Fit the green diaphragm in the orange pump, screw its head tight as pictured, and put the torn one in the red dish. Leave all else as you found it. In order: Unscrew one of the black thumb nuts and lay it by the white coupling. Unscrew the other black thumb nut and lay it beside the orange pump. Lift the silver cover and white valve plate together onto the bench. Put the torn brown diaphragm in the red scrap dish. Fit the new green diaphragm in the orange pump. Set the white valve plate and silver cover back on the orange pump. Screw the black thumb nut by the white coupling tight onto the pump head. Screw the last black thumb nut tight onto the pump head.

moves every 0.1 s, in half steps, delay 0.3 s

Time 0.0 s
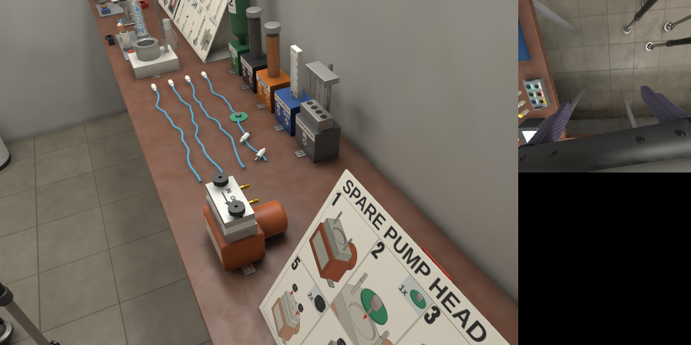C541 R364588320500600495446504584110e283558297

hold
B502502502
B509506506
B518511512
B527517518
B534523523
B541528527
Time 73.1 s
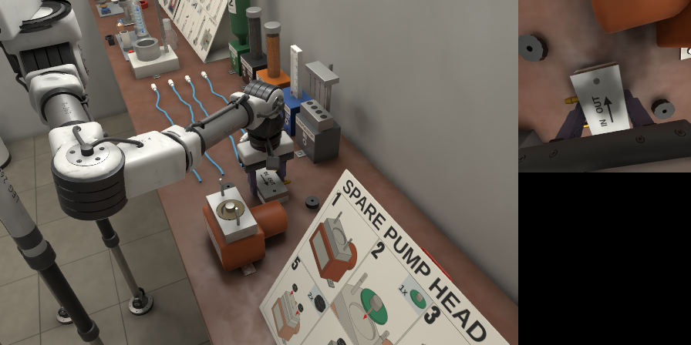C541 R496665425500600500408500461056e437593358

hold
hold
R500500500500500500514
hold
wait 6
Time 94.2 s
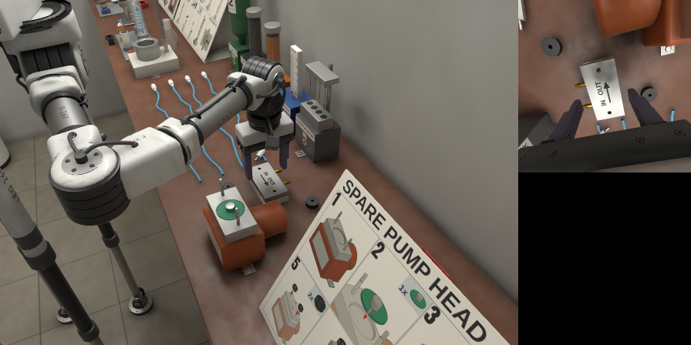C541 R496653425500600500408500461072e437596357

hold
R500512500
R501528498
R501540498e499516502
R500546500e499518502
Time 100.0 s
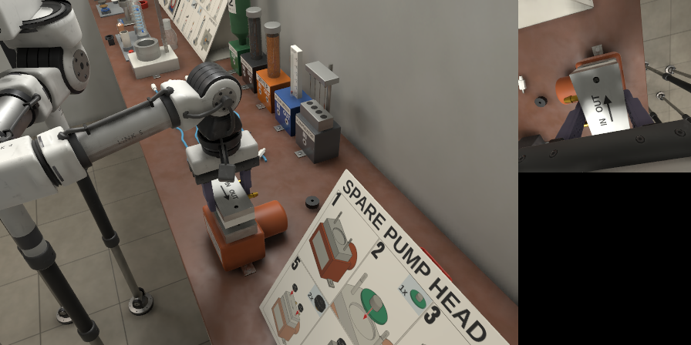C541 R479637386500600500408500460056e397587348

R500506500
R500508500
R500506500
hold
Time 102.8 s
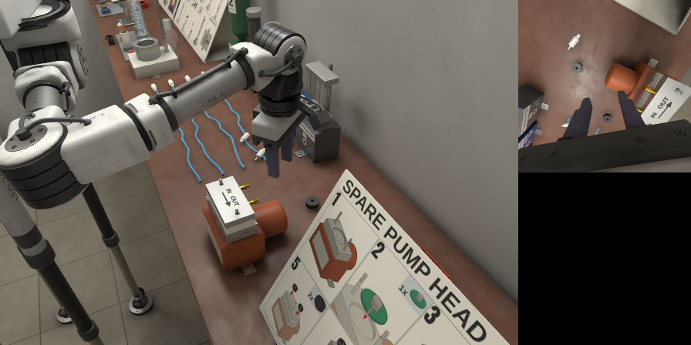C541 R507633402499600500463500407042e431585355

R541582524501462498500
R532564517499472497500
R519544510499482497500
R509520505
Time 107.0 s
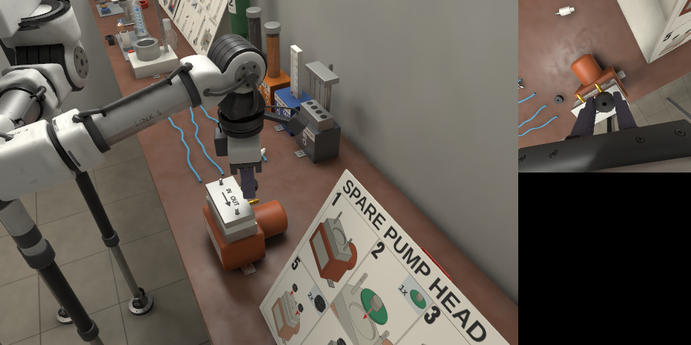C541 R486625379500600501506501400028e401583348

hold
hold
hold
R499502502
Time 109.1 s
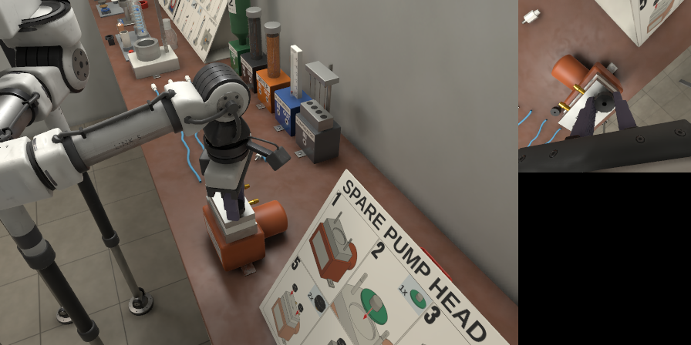C541 R483632376500600500464501407028e398586348

R500504500499620502500e502486501
R500504500501620503500
R501504498501620503500e497484501
R499504497501620503500
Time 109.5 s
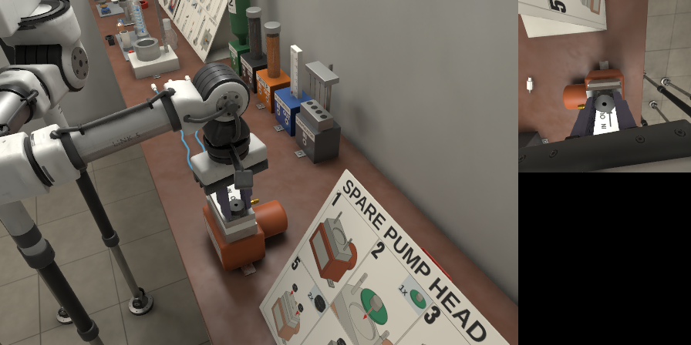C541 R483632376501600500405501468028e397583348

R498504499500620504500e499478502
R498502499500620504500
R498502499501620503500
R498502499501620503500e501480503
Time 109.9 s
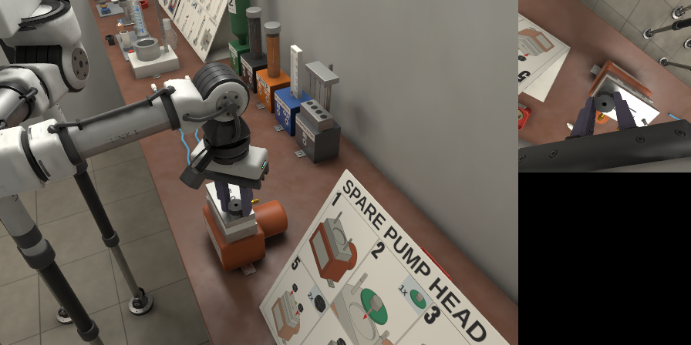C541 R483632376501600500416501554028e397580348

R498502499501620503500
R498502499501620503500e503478504
R497502501503620504500
R497502501503620504500e500474504
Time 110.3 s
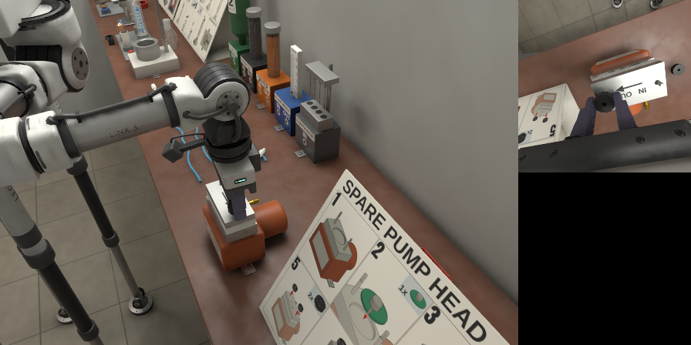C541 R483632376501600499490501599028e397576348

R497502501501618503500
R497502501501618503500
R497502501502620501500e499476506
R497502501502620501500
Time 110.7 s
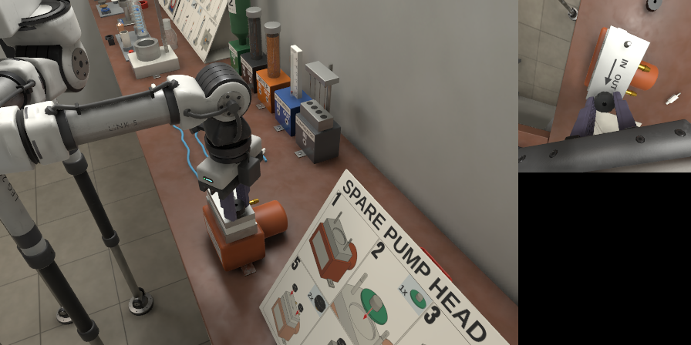C541 R483632376500600499571500570028e397570349

R497502501501618503500
R497502501501608503500e501472507
R499502502501592503510
R499502502501564503500
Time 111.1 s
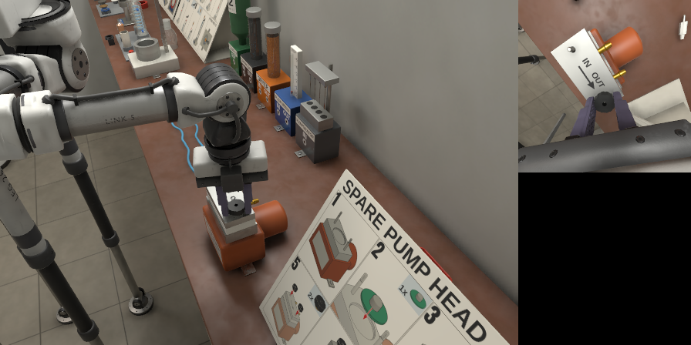C541 R483632376500600500599500488028e397566351

R499502502501530503500
R500500500500478500500
R500498500500430500500e500514496
R500500500500400500500
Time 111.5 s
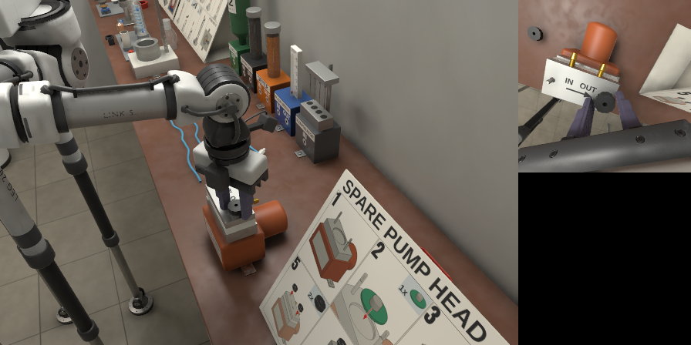C541 R483632376500600500582500443038e397562352

R500500500500386500500e501524494
R500500500501382498500
R500500500501380498500e503526495
R500500500500380500500
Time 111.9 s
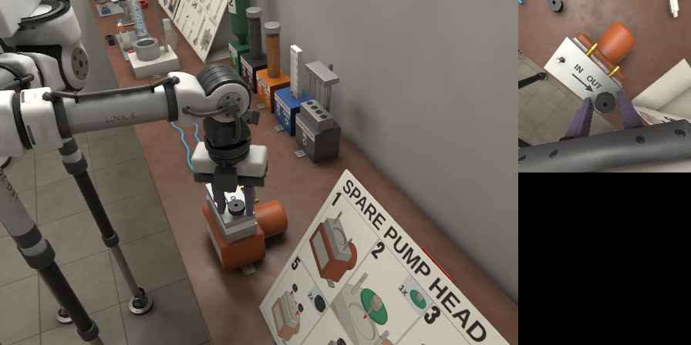C541 R483632376500600500600500507038e397566350

R502500501500380500500e503524495
R502500501500382500500e500520496
R500500500500382500500
R500500500501380498500e499518497
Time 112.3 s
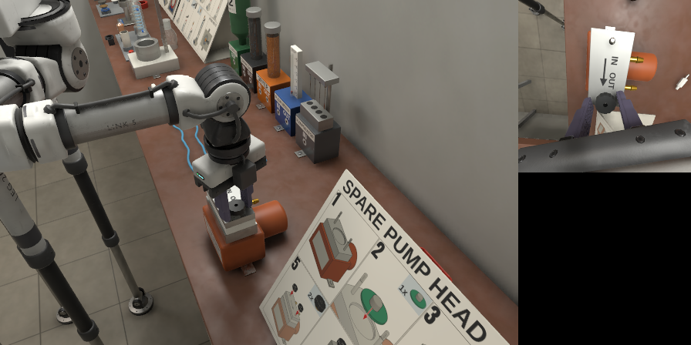C541 R483632376500600500557500582038e397572349

R500500500501380498500
R500500500500382500500e504518497
R500500500500380500500
R500500500500380500500e499516497
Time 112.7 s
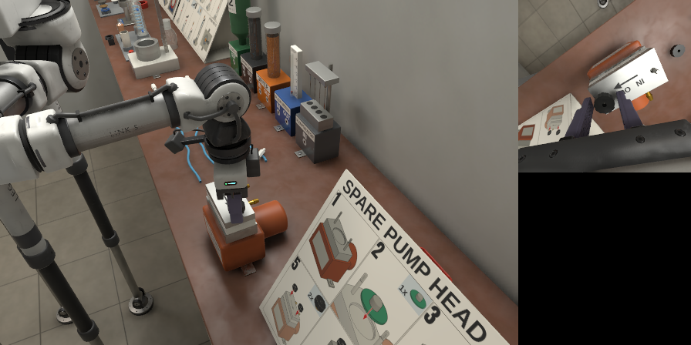C541 R483632376501600500471500596038e397577348

R500500500501382498500
R500500500501382498500e498512499
R500500500500380500500
R500500500500380500500e501512498
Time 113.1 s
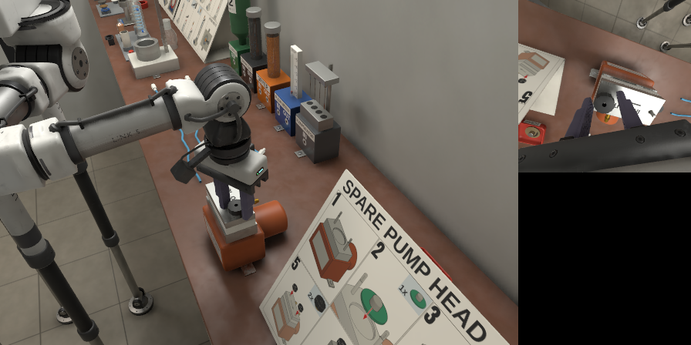C541 R483632376500600500407500538038e397581348

R500500500501380498500
R500500500501380498500e498510499
R500500500501384498500
R501500498500394500500e503508499
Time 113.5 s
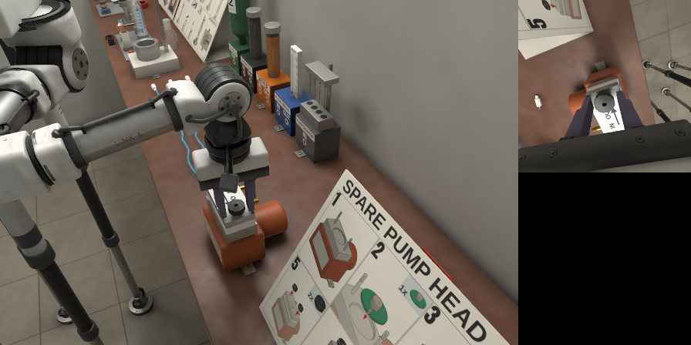C541 R483632376500600500413500451038e398584348

R500500500498408499484
R500500500499436497500
R500500500500470500500
R500500500500522500500e502494501
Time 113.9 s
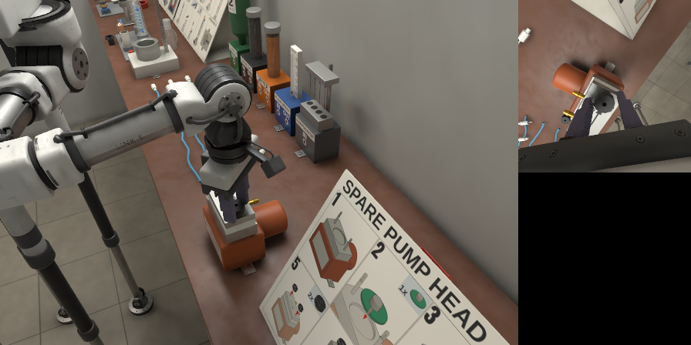C541 R483632376500600500474500403038e398586348

R500500500500570500500
R500500500500600500500e497486501
R500500500499614502492
R500500500499618502500e502486501
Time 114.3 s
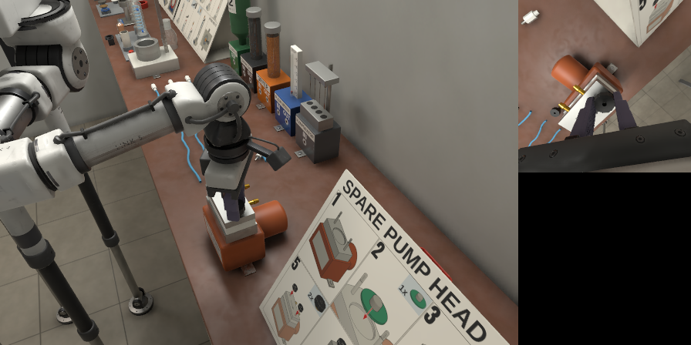C541 R483632376500600500463500407029e398586348

R500500500499618502500
R500500500499620502500e502484501
R500500500501620503500
R498500499501620503500e499480502
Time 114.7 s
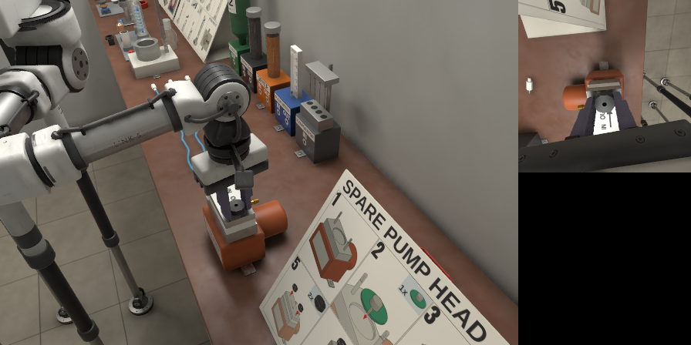C541 R483632376501600500405501468029e398584348

R498500499501620503500
R498500499501620503500e501480503
R498500499501618503500
R498500499501618503500e501480503
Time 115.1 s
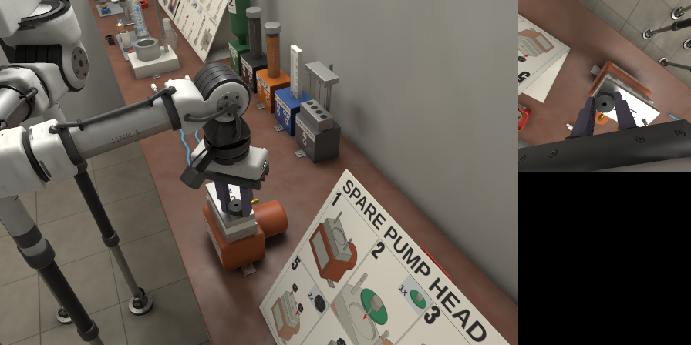C541 R483632376501600500416501554029e397580348

R498500499501620503500
R498500499501620503500e503478504
R498500499501620503500
R497500501501620503500e500476504
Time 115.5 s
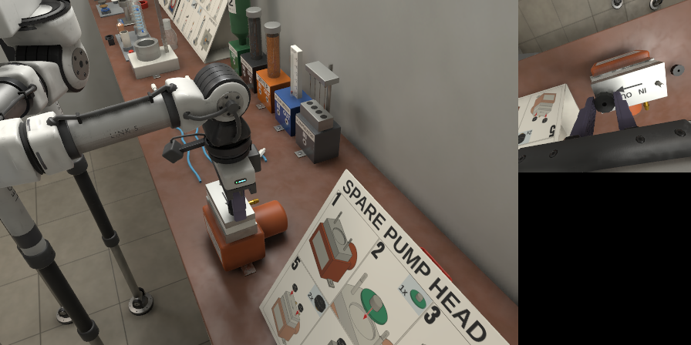C541 R483632376501600499490501599029e397576348

R497500501499620502500
R497500501499620502500e502474505
R497500501501620503500
R497500501501620503500e499472506
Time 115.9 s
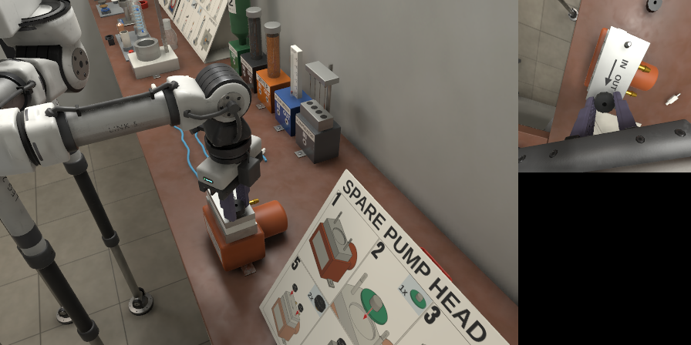C541 R483632376500600500571500570029e397571349

R497500501501618503500
R499500502499606502500e502470508
R499500502501592503510
R499500502501564503500
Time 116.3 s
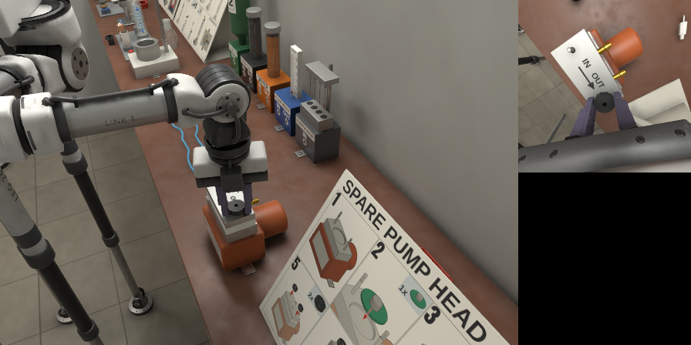C541 R483632376501600500599499488029e396566350

R499500502501536503500
hold
R500500500500504500500
hold
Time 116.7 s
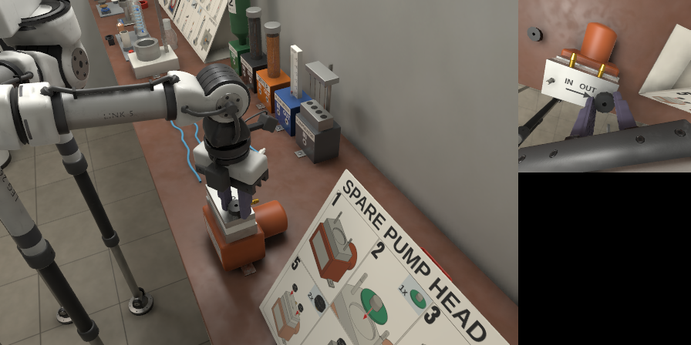C541 R483632376500600500581500442029e397562351

hold
hold
hold
R500500500500462500500e501504498
R500500500500422500500
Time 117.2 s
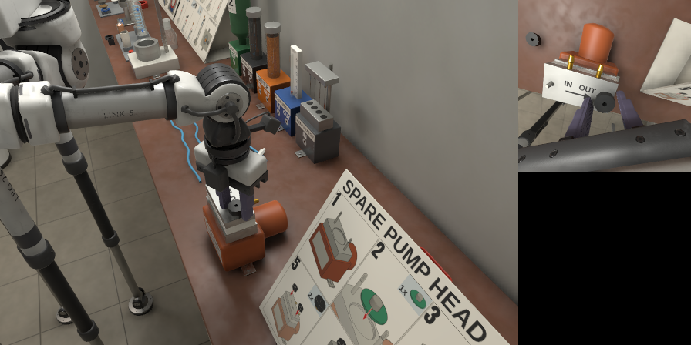C541 R483632376500600500580500440039e397562351

R500500500500398500500e501524494
R500502500500388500500
R500500500500382500500e501526494
R500500500501380498500
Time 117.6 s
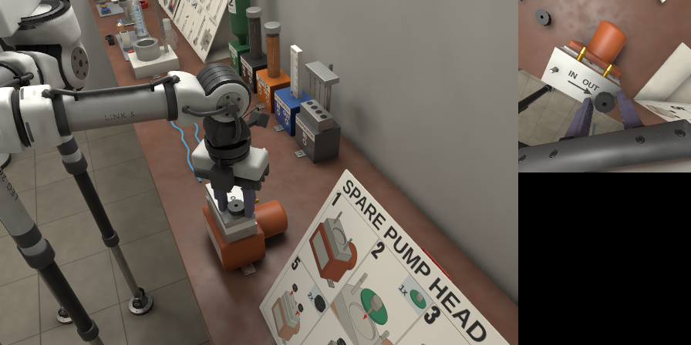C541 R483632376500600500599500485039e397565351

R500500500501380498500e498524495
R500500500500380500500
R500500500500380500500e500520496
R500502500500382500500
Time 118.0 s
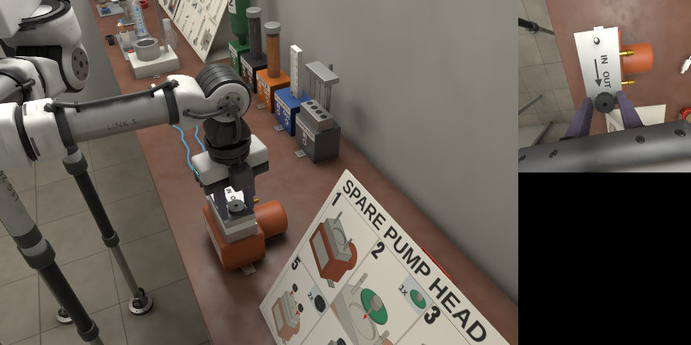C541 R483632376500600500574500567039e396571349

R500500500500382500500e504518497
R500500500501380498500
R500500500501380498500e501516498
R500500500500380500500
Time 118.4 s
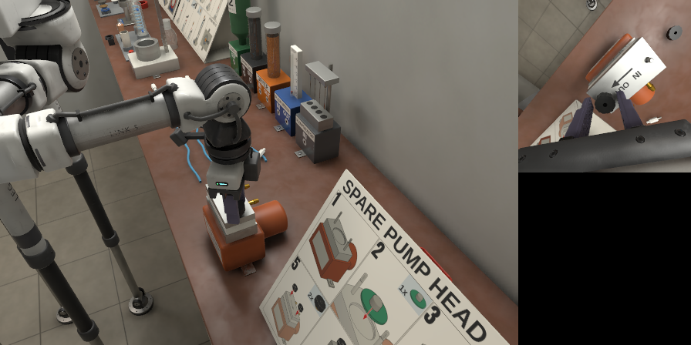C541 R483632376500600500494500600039e397576348

R500500500500380500500e501512498
R500500500501382498500
R500500500501382498500e503516499
R500500500500380500500
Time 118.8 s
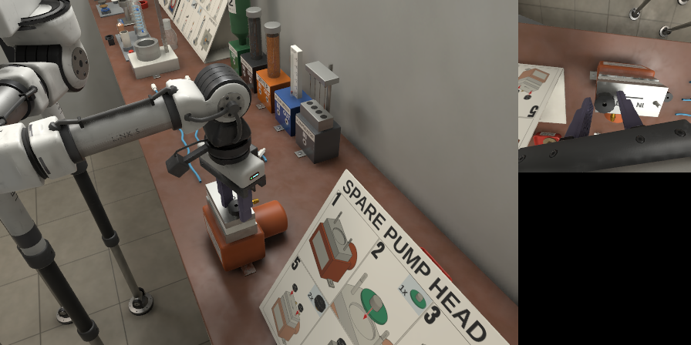C541 R483632376500600500418500557039e397580348

R500500500498380499500e503512499
R500500500501382498500e498510499
R500500500501382498500
R500500500501382498500e498510499
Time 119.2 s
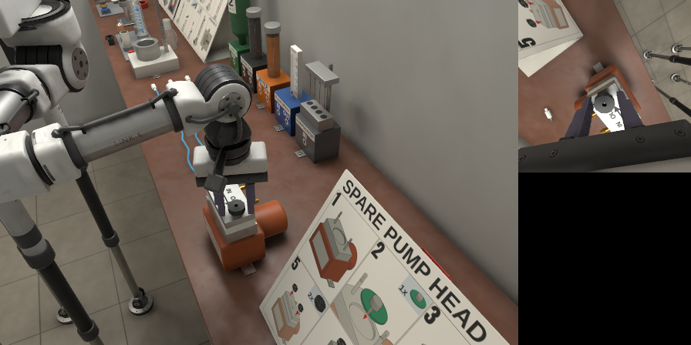C541 R483632376500600500404500471039e398584348

R500500500500392500500
R500500500500408500484
R500500500500436500500e498504499
R500500500500470500500
